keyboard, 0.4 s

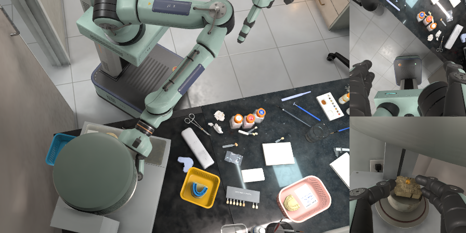R -153 993 168, -52 24 -82, -85 -19 48, 48, tips 0 -37 176, 15 25 176, -15 40 178. L 311 837 689, 0 100 0, -53 0 -85, 152, tips 0 92 177, 15 -91 178, -15 -91 178. Camera 1271, 4 93 36, 100 -5 0

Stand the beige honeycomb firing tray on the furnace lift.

R> f2 l1 x15
